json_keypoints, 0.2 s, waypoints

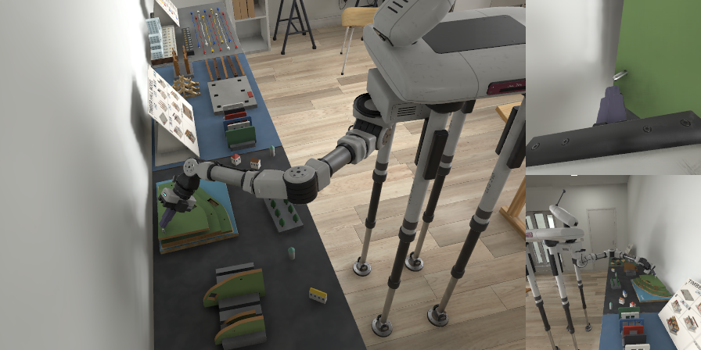R 963 124 96, 62 34 -70, -62 -34 -71, 0. Base. Camera 637 1021 1084, -2 -74 -68, -99 10 -8
{"arm": {"points": [888.6, 82.8, 180.6, 969.5, 127.1, 103.2, 957.2, 120.3, 89.0]}, "base": [0.0, 0.0, 0.000]}

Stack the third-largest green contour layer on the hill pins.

{"arm": {"points": [888.6, 82.9, 174.4, 969.5, 127.2, 97.0, 957.2, 120.3, 82.8]}, "base": [-0.2, 0.0, 0.000]}
